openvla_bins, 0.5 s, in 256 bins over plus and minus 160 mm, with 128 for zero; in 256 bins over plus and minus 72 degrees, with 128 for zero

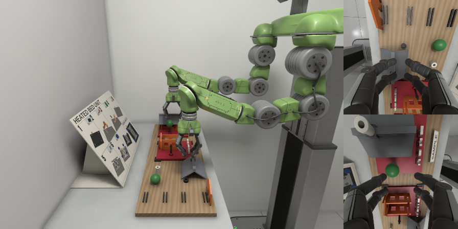R 12 7 1284, 1 95 32, 100 0 -1, 59, tips 18 -38 147, 18 37 147, -18 38 147, -18 -38 147. L 70 157 894, 0 94 33, -100 1 -1, 17, tips 18 17 147, 18 -17 147, -18 -16 146, -18 16 147. Base. Camera 582, -1 -95 -33

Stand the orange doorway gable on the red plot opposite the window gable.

128 128 128 128 128 128 120 128 128 128 128 128 128 128 128 128 128 128 128 172 164 49 128 128 128 34 128 128 128 128 128 128 128 128 128 128 128 128 128 128 128
